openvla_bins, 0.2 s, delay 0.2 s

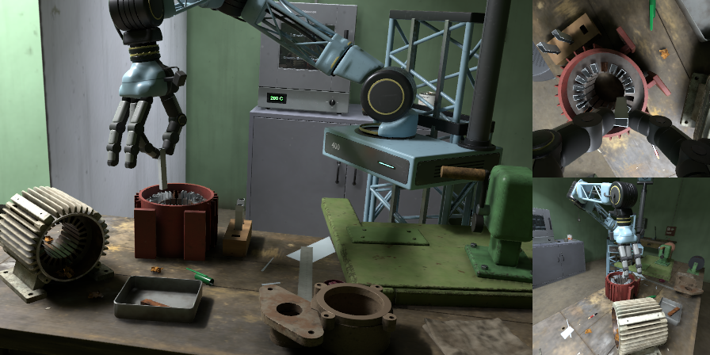R -219 -64 1164, 12 96 25, -66 27 -71, 11, tips 0 -18 175, 30 97 175, 0 16 177, -30 97 175. Camera 505, 5 -96 -28

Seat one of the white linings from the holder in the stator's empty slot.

127 132 129 129 131 128 0 128 128 128 128 128 128 128 128 128 128 128 128
